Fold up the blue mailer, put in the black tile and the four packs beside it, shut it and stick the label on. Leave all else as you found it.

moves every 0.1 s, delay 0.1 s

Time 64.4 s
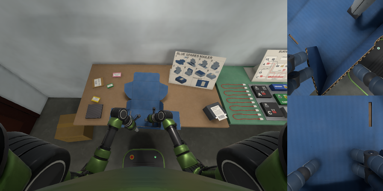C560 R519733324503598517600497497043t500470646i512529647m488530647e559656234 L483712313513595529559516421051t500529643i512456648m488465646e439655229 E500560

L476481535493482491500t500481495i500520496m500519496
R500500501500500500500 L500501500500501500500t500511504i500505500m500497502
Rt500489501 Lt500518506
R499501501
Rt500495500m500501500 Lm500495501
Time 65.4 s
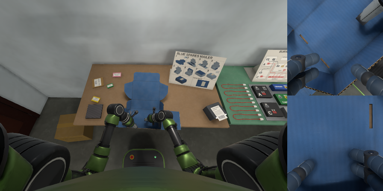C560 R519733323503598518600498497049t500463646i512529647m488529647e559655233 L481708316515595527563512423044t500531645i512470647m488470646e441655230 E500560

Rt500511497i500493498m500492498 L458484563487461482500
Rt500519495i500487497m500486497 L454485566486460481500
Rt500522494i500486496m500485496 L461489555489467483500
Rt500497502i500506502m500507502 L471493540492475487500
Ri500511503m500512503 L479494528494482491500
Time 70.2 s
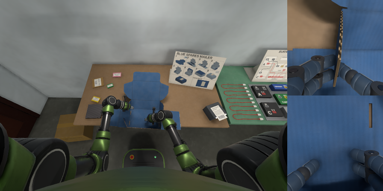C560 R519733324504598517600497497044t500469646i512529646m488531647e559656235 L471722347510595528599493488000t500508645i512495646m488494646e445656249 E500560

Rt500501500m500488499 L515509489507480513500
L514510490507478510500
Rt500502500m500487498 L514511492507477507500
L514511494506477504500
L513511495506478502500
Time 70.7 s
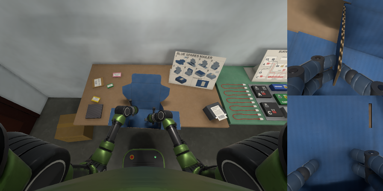C560 R519733324504598517600497497044t500469646i512529646m488530647e559656235 L476725343481591537597512520000t500508644i512495646m488494647e442656239 E500560

R501512499 L511510496505480500500
Rm500494500 L508508497503486499500t500480489i500517492m500518490
Rm500496500
Rm500497501
Rm500498501
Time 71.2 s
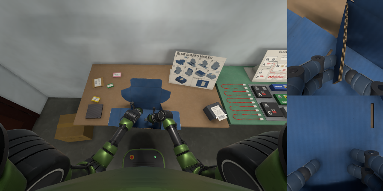C560 R519733324502598517600498497039t500470645i512529646m488524645e559656234 L480728341470588538589511545000t500508644i512495646m488494647e441656239 E500560

Rt500500501m500499501
Rm500500501
Rm500501502 L501504498501497497500
Rm500502502 L502507496504495493500
Rm500503502 L501511495504495493500
Rt500499501m500504502 L501512496502496495500
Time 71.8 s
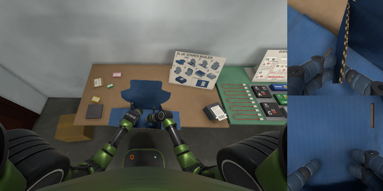C560 R519733324502598517600498497039t500471645i512529646m488524645e559656234 L481729341472588540587505549000t500508644i512495646m488493647e441656238 E500560

Rm500505502 L501509498
Rm500506502 Lm500519490
Rm500507502
Rt500498501m500508503
Rm500509503
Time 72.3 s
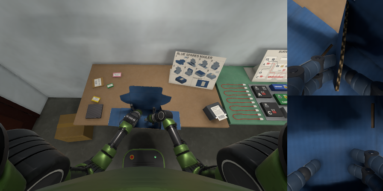C560 R519733324502598518600498497039t500471645i512529646m488525645e559656235 L481731340474588541586502551000t500508644i512495646m488494647e440656237 E500560

R502510499m500510503 L500504500
R502498498t500497501m500511503 L500505500
R502485497499500499500t500494502i500503500m500515503 L500506500
R498473503495495499500t500488501i500508500m500521502
R495466511491488498500t500493499m500508499 L500504500
R501466514494479498500t500497499i500505500m500499498 Lm500520489
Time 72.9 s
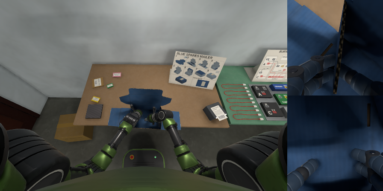C560 R519729323503599515600497499053t500465647i512532646m488539648e559655233 L481731339474588540586502551000t500508644i512494646m488494647e440656237 E500560

R513469512501474498500
R524472506510472499500m500496499
R531475501516472499500m500498500
R537481502515473499500
R539488508510474497500
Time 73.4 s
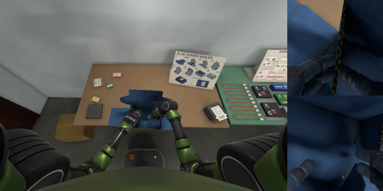C560 R525715327499598521594493535058t500462646i512536646m488537646e557656237 L481732339474588540586502551000t500508644i512494646m488494647e440656236 E500560

R532504514503480496500
R521520517497488496500t500503500i500497500m500497500
R508531514496496498500t500505499i500496500m500496500
R499533510498502499500t500502500i500498500m500498500
R490523504502509500500t500505500i500495500m500495500
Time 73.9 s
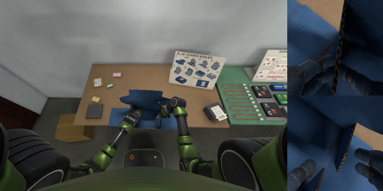C560 R537718333496597526581488558054t500464646i512535646m488535647e555656242 L481732339474588540586502551000t500508644i512494646m488494647e440656237 E500560

R482511500505515501500t500505500i500495500m500495500
R472503498508515502500t500505500m500495500
R463502499511510501500i500498500m500498500
R461502504512505501500t500509498i500493499m500494499
R466501510511502500500t500516495i500487497m500488497
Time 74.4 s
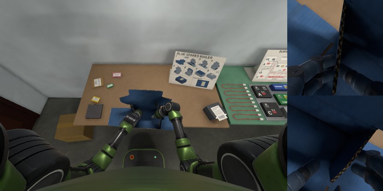C560 R528724334500594533589485542043t500470645i512531647m488530647e556656239 L481732340474588540586502551000t500508644i512494646m488494647e440656237 E500560

R478500510508500501500t500517495i500484497m500486497
R490499506t500494502i500502501m500503501
R501489497
R508477490500500500500i500511503 Lt500481490i500517492m500521488
R516465483t500495501i500508502
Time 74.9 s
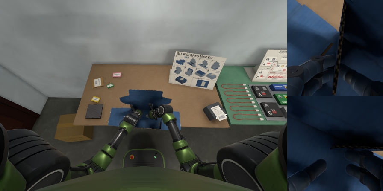C560 R519724337500590543590481539030t500477644i512524646m488524646e557656238 L481732340474588540586502551000t500508644i512494646m488494647e440656237 E500560

R523460479t500496500i500507500m500503500
R532467479496503506500t500492500i500511499m500507500
R539479480492506512500i500505499m500507500
R546492483489511519500i500501500
R549500485489515523500i500498500
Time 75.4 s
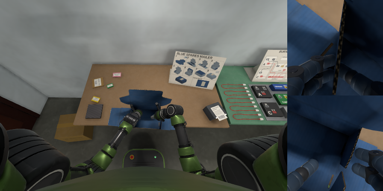C560 R530710329496592540592488537051t500466645i512537647m488532647e557655228 L481732340474588540586502551000t500508644i512494646m488494647e440656237 E500560

R551506485490519526500
R551509483491522525500
R549513481493524524500
R546517478494526522500
R541521475495527521500
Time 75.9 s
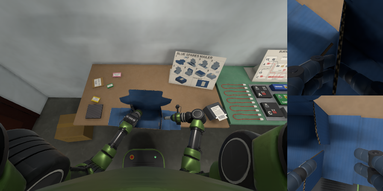C560 R551712321471590531596528509053t500465645i512535647m488534646e547654228 L481732340474588540586502551000t500508644i512494646m488494647e440656237 E500560

R536523472495528520500
R529522472497528520500
R524521472500528519500
R518523476502525517500
R514527481503521513500
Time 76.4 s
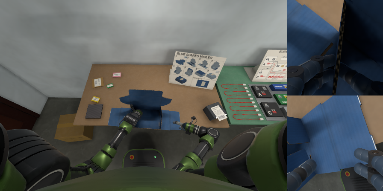C560 R566720310458580543577556471053t500465645i512535647m488534646e539654233 L481732340474588540586502551000t500508644i512494646m488494647e440656237 E500560

R509532489502513508500
R504533496
R496525503
R487515507 Li500517493m500522487
R479509511i500513504
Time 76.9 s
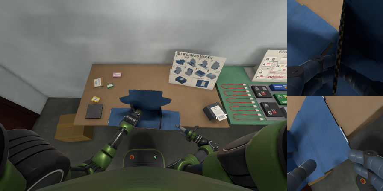C560 R571732306458573554563566459047t500465645i512523643m488534646e541655238 L481732340474588540586502551000t500508644i512494646m488494647e440656237 E500560

R475506511i500516505
R481495509501498504500i500520506 Li500519491m500520488
R490482505502496506500t500501500i500522506m500499500
R495470504503491508500i500524506
R497463507504487508500t500503500i500506503m500497500
